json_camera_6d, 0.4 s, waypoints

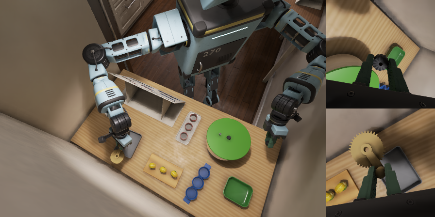R -216 187 898, -19 62 76, -71 -62 33, 16. L 491 158 827, 4 83 55, -14 55 -82, 27. Base. Camera 1047, -7 -41 -91
{"right": {"position": [-0.216, 0.187, 0.898], "rotation": [-0.676, 0.478, -0.560, -0.711, -0.622, 0.328], "gripper": 0.016}, "left": {"position": [0.491, 0.158, 0.827], "rotation": [0.990, 0.044, -0.135, -0.137, 0.554, -0.821], "gripper": 0.027}, "base": [0.000, 0.000, 0.000]}

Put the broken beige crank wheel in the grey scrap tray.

{"right": {"position": [-0.203, 0.155, 0.989], "rotation": [-0.684, 0.473, -0.556, -0.705, -0.624, 0.337], "gripper": 0.000}, "left": {"position": [0.491, 0.157, 0.827], "rotation": [0.990, 0.044, -0.136, -0.137, 0.554, -0.821], "gripper": 0.000}, "base": [0.000, 0.000, 0.000]}
